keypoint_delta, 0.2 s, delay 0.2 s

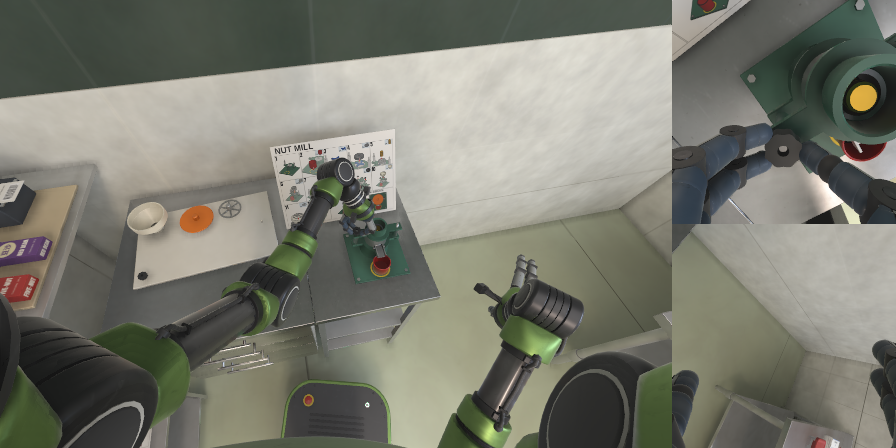R 413 671 257, 42 62 66, 34 -78 52, 126, tips 0 -75 146, 12 74 147, -12 74 147. L 65 782 486, 1 100 0, 89 -1 -45, 18, tips 0 19 144, 12 -17 146, -12 -16 146. Base. Camera 918, 0 84 55, 100 0 0

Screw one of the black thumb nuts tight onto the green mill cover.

R500500501t500500500i500500500m500500500 L499500501509500496494501498t500504500i500497500m500497500 B500500500
